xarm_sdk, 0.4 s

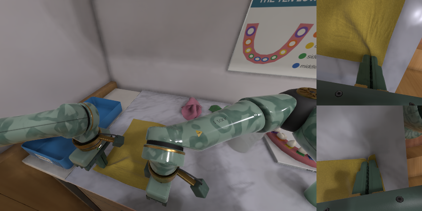R 369 -4 16, 1 0 -100, -96 28 -1, 2. L 434 202 19, 1 0 -100, -96 27 -1, 2. Base. Head 2 36. Camera 234 3 417, 81 3 -59, 4 -100 0
right.set_servo_cartesian([368.9, -4.2, 16.0, -179.6, 0.1, -106.2])
right.set_gripper_position(16)
left.set_servo_cartesian([434.2, 201.8, 18.8, -179.5, 0.2, -105.5])
left.set_gripper_position(12)
base.move(0.0, 0.0, 0.0)
head.move(2.1, 36.1)

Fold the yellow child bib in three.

right.set_servo_cartesian([368.4, -4.0, 22.5, -179.6, 0.0, -106.1])
right.set_gripper_position(249)
left.set_servo_cartesian([433.3, 201.8, 24.8, -179.5, 0.2, -105.4])
left.set_gripper_position(210)
base.move(0.0, -0.1, 0.0)
